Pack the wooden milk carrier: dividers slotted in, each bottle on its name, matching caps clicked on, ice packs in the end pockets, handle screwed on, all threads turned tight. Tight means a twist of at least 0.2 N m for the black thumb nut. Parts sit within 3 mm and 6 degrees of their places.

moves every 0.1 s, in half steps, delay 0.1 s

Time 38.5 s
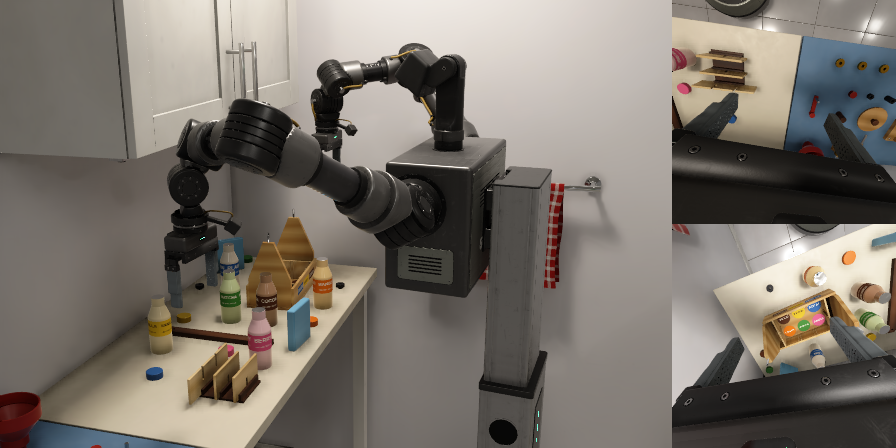C516 R491616772500600500460500408110e553539777 L428631580500600500460500408110e464547533

hold
R500496500 L500496500
R500484500e500484500 L500484500e500484500
R500468500e500468500 L500468500e500468500
R500454500e500454500 L500454500e500454500
R502444500e501450498 L502444500e502450501
R502444500e501450496 L502444500e504450501
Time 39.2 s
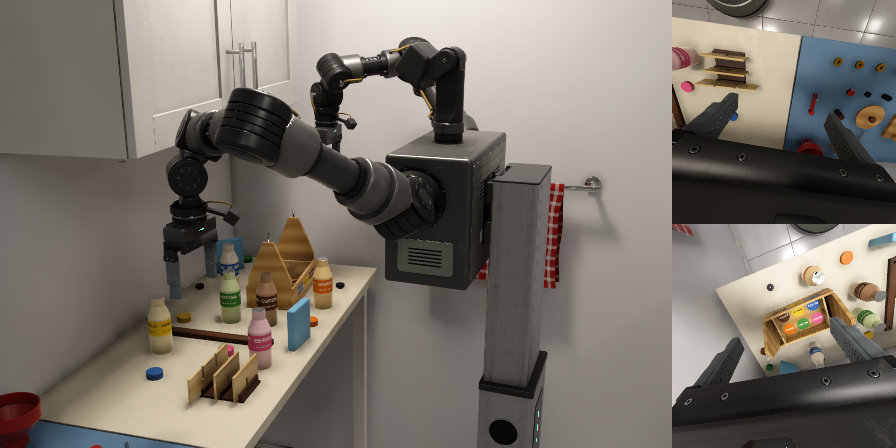C516 R491611772500600500460500408110e553533777 L427625580500600500460500408110e464542533

R500452500e500454498 L500452500e502454500
R500456500e500456500 L500456500e500456500
R500458500e500456500 L500458500e498456500
R500456500e500456500 L500456500e500456500
R500458500e500456500 L502458500e500458500
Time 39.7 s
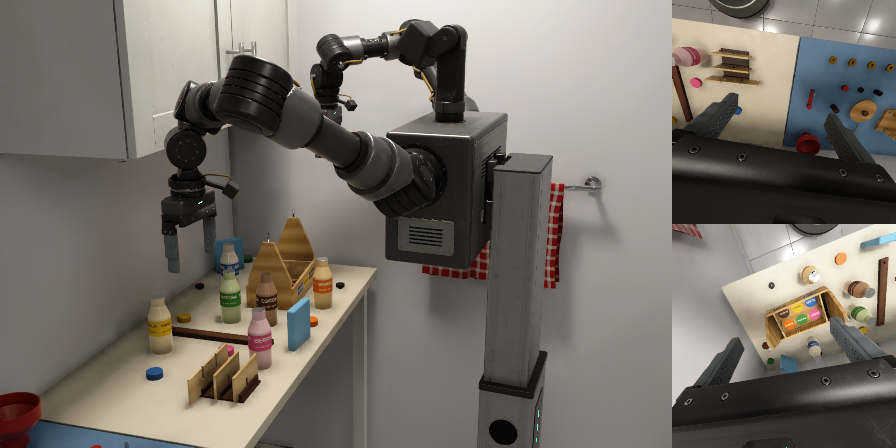C516 R491598772500600500460500408110e553521777 L428613580500600500460500408110e465530533

R500458500e500458500 L502458500e500458500
R502460500e500460502 L500460500e498460500
R500468500e499464504 L500468500e496462499
R500482500e499476504 L500482500e496474499
Le498490499
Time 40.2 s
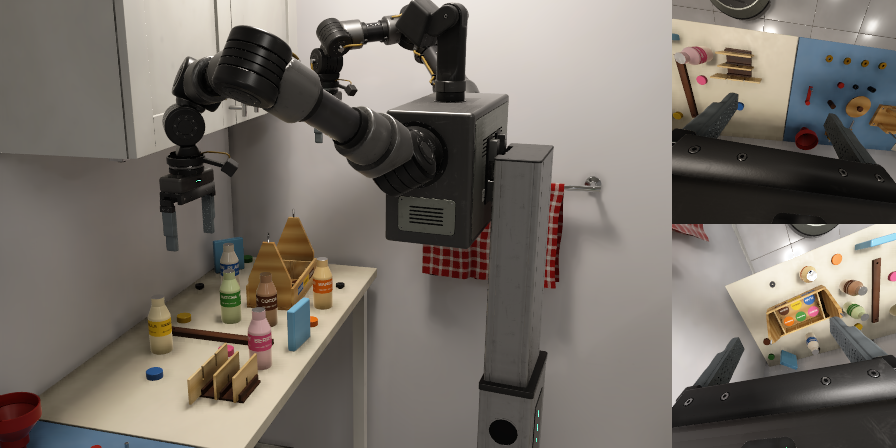C516 R491588772500600500460500408110e553511777 L428603580500600500460500408110e464519533

hold
hold
hold
hold
hold
R500498500 L500502500502498500500
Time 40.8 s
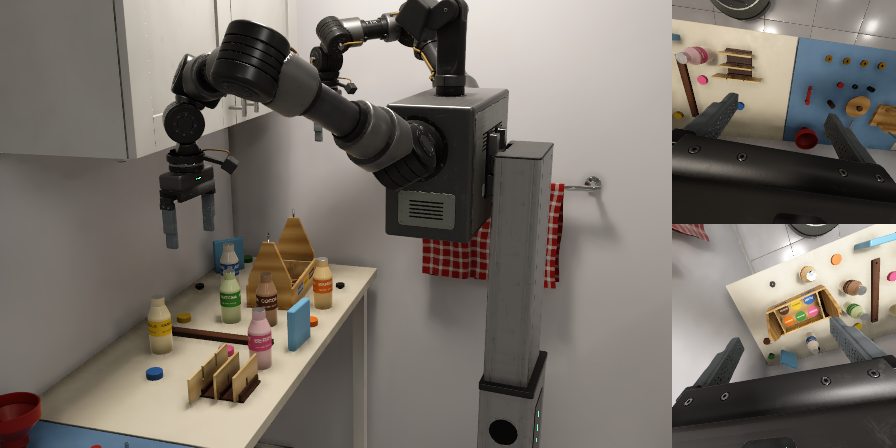C516 R491588772500600500460500408110e553510778 L428602580500600500460500408110e464518532

L500506498506496499500
L501512494512494497500
L502518489516492498500
L504524489520490497500
L506530488524488497500
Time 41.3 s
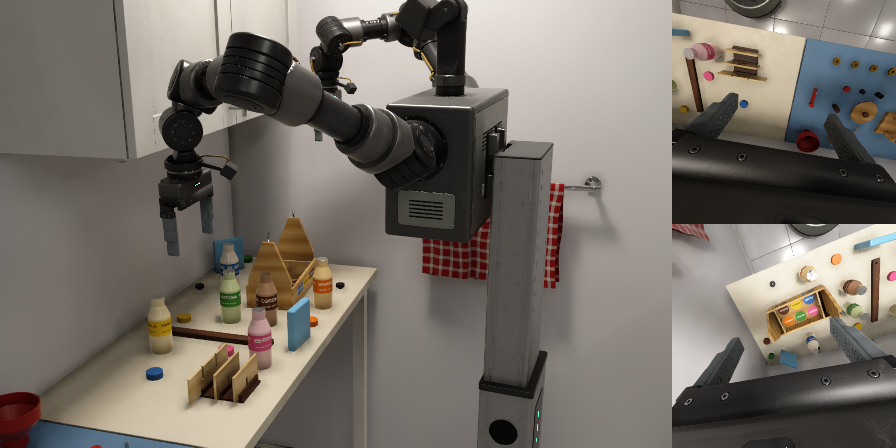C516 R491588772500600500460500408110e553510777 L428605579501600508464508407110e465522528

L506532492528486496500
L505536495532484495500
L506542499534482494500
L509548504537480493500
L510550508541478492500
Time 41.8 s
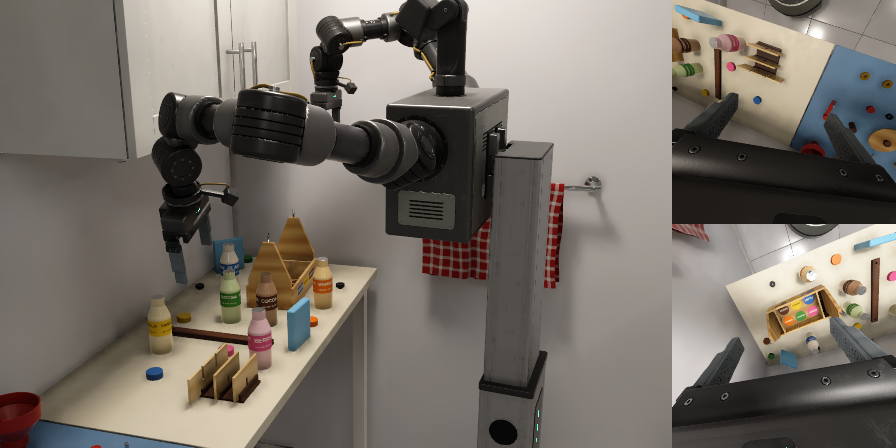C516 R491587772500600500460500408110e553510777 L429614578503594534478534409110e471540513

L509552514543478492500
L509554521543478492500
L511554528543478492500e551626472
L510554535547476489500e555638481
L509552539547476489500e556642493
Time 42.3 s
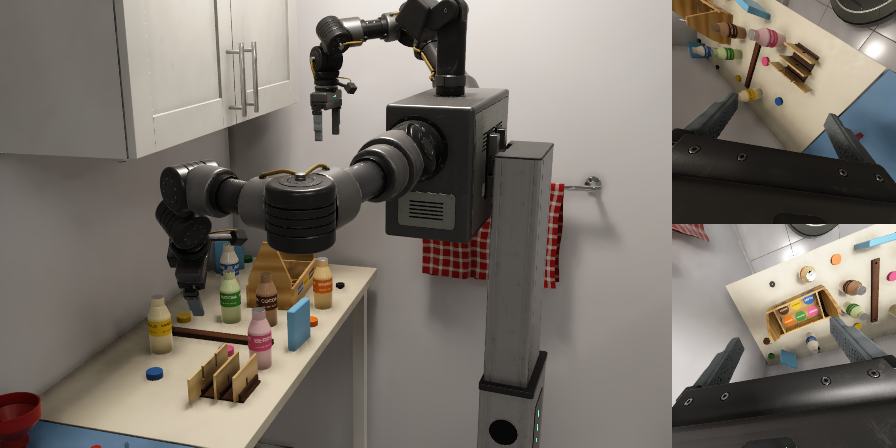C516 R491587772500600500460500408110e553510777 L432628583499575566498566425110e483569502

L509552539544474488500e559642507
L509554541544474486500
L509554541544474486500
L509556539540474485500
L511552539535474484500e563612541
